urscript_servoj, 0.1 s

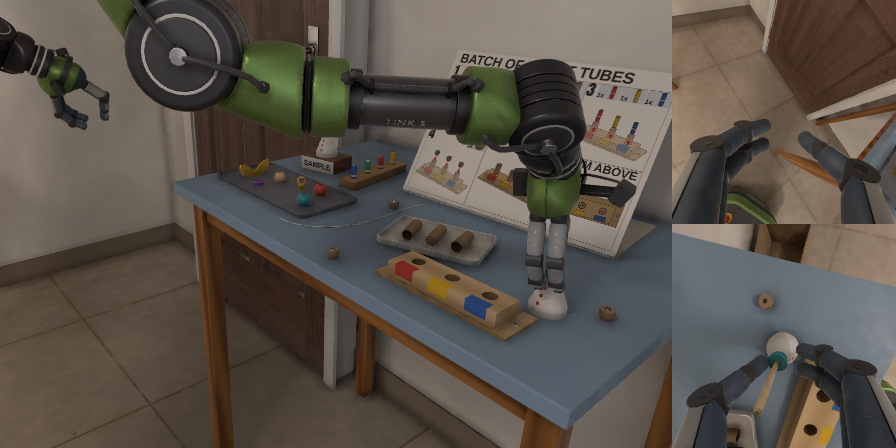R joints 58 23 64 40 -62 107, 450 -694 860, 10 -12 -99, -99 -2 -10, 29, tips 0 -25 146, 12 21 146, -12 21 146. L joints 18 -11 106 52 -57 81, 542 283 910, 57 11 -81, 51 -82 25, 30, tips 0 24 146, 12 -23 146, -12 -23 147. Torso joints 712. Base. Camera -231 -778 1185, 79 46 -39, 51 -86 2
servoj([1.0168, 0.4092, 1.1239, 0.6999, -1.0785, 1.8655]) # right
rq_move(196) # right
set_thumb([0.000, -0.025, 0.146]) # right
set_index([0.012, 0.021, 0.146]) # right
set_middle([-0.012, 0.021, 0.146]) # right
servoj([0.3186, -0.1848, 1.8533, 0.9123, -1.0020, 1.4187]) # left
rq_move(195) # left
set_thumb([0.000, 0.024, 0.146]) # left
set_index([0.012, -0.023, 0.146]) # left
set_middle([-0.012, -0.023, 0.147]) # left
set_torso([0.712])
set_base([0.000, 0.000, 0.0000])

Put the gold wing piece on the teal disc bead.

servoj([1.0162, 0.4033, 1.1788, 0.6837, -1.1156, 1.9009]) # right
rq_move(197) # right
set_index([0.012, 0.022, 0.146]) # right
set_middle([-0.012, 0.022, 0.147]) # right
set_middle([-0.012, -0.023, 0.146]) # left
set_base([0.000, 0.000, 0.0002])
